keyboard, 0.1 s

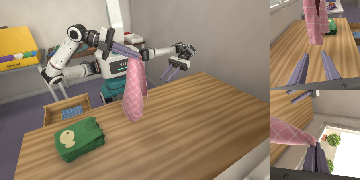R -6 214 550, 92 39 -10, 39 -92 -4, 2. L 158 429 691, -69 43 -58, -65 -1 76, 36. Base. Camera 1450, -3 59 81, 100 6 0

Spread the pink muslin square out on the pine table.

R> w2 q3 x2 L> a2 r2 w1 e1
